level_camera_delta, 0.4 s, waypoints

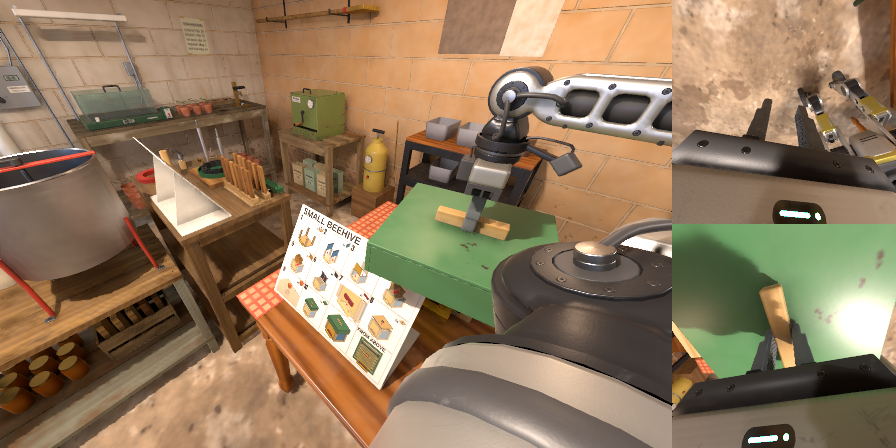R 248 258 371, 0 100 -1, -54 -1 -84, 22. L -398 317 32, 0 100 0, 99 0 11, 34. Base. Head -46 36. Camera 646, 0 58 81, 100 0 0

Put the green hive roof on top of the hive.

R571513631501508499479 L500500500 B500500500
